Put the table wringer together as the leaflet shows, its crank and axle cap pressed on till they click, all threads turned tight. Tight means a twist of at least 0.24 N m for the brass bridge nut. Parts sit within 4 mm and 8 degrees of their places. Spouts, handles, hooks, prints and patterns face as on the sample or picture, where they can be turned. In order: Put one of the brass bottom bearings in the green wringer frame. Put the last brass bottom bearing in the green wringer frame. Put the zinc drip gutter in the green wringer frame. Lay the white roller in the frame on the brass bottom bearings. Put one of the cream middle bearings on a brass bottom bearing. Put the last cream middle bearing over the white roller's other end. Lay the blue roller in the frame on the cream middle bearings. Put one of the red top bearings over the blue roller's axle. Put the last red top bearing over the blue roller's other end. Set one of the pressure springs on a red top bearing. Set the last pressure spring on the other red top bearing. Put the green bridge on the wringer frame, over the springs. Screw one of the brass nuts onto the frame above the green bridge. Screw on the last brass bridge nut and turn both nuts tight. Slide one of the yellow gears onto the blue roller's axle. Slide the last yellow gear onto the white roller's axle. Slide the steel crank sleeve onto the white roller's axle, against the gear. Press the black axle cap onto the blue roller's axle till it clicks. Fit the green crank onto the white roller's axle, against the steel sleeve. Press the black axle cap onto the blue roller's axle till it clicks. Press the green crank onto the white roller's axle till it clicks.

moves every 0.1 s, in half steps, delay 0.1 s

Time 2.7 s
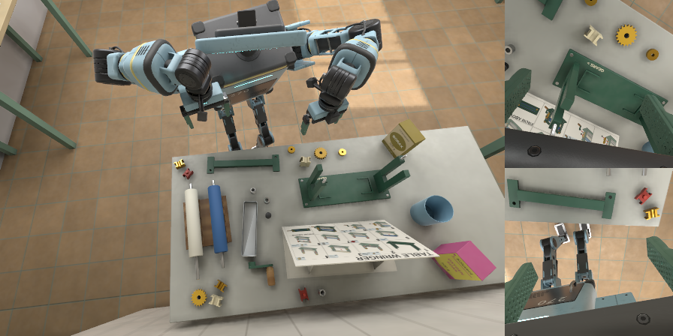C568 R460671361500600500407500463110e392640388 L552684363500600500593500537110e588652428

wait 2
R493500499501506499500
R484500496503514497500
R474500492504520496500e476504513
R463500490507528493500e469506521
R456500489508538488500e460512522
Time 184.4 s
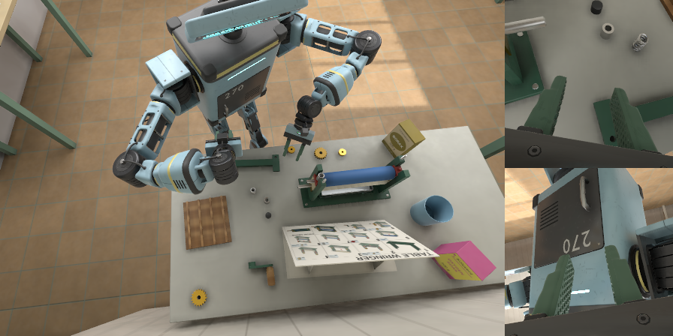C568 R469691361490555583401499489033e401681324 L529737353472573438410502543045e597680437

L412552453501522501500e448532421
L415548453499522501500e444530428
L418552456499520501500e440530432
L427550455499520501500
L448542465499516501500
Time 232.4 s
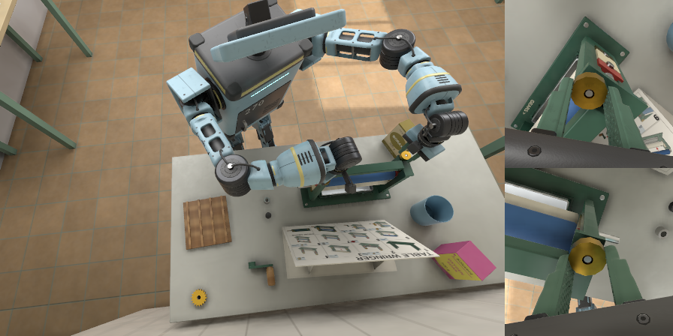C568 R557710324499600501409499458032e483665312 L634708346501600500531500405032e616659421

R507502490496612499492e497484503 L504502498501610501500
R505502489497614500500e497482503 L503502497503610500500
R504502490497614500500 L503502497503610500500
R501502490497614500500 L503502497503610500500
R501502490497614500500 L503502497503610500500
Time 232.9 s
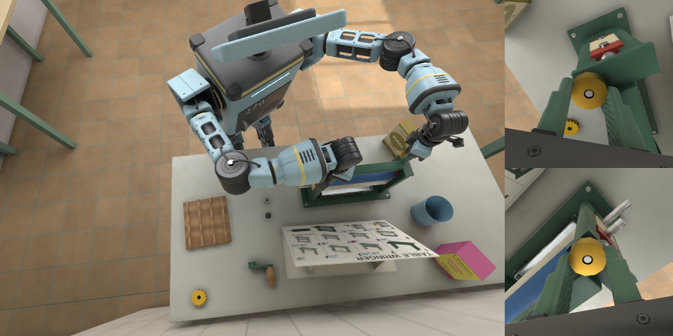C568 R559710324500600501418500557032e482661312 L634708347501600500435500424032e617661421

R498502490499612501500 L504502496503612500500e496500496
R497502492499612501500 L504502496501610499500
R496502493499614501500 L503502494500610500500
R496502496499612501500 L503502494500610500500
R494502497500612503500 L501502496500610500500
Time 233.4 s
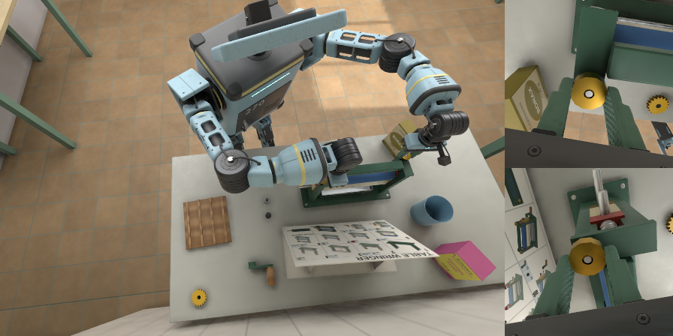C568 R559711323501600500507500600033e482658313 L634708347501600501402501518032e617662421

R496502499499612501500e499478507 L501502496500610500500
R497502500499612501500 L500502494500610500500
R499502501501612501500 L500502494500612500500
R499502501501612501500 L500502494501610501500
R500502503500604500500 L500500494501602501500
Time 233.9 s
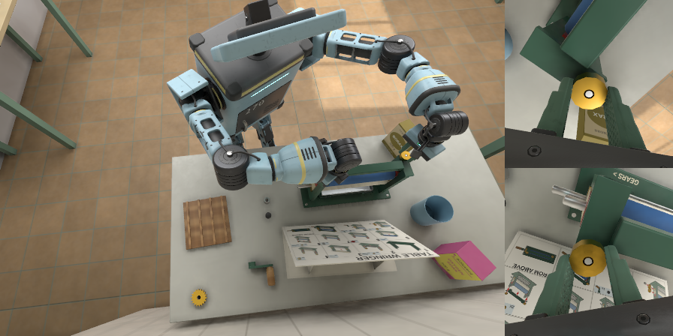C568 R558710323500600500589500545032e481654314 L634708347501600501465500594032e617664421

R502502504500566500500 L498500496501566501500
R502502504500524500500
hold
hold
R502502504500536500500 L498500496500536500500
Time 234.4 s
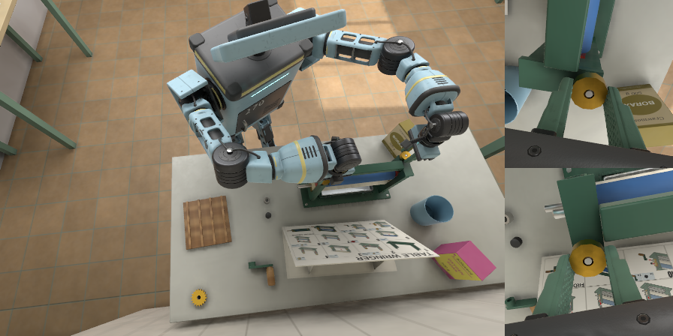C568 R558710323500600499599500517032e481653315 L634708346501600501493500600032e617664421

R502502504500574500500e503482508 L498500496501570501500
R503502506500586500500 L500500497501582501500e498496496
R503502506500586500500 L500500497501584501500
R504502504501586499500 L500500497501584501500
R504502504501586499500 L500500497500584500500
